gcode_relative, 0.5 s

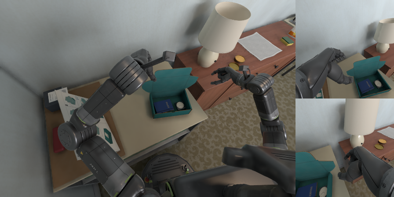R 507 -258 1040, 30 57 -76, 88 -47 -1, 34, tips 15 13 124, 15 80 126, 6 44 74, -10 40 66, -22 39 59. L 467 124 1233, 19 -44 -88, -98 -6 -18, 74, tips 15 -2 125, 21 -91 126, 4 -91 125, -13 -92 122, -27 -93 108. Base. Camera 121 223 1629, 48 -13 -87, -20 -98 4

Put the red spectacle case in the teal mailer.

T1 G91 G1 X-0.1 Y0.4 Z0.1
T2 G91 G1 X34.7 Y105.5 Z44.0 A-2.9 B1.7 C12.5 S73.6
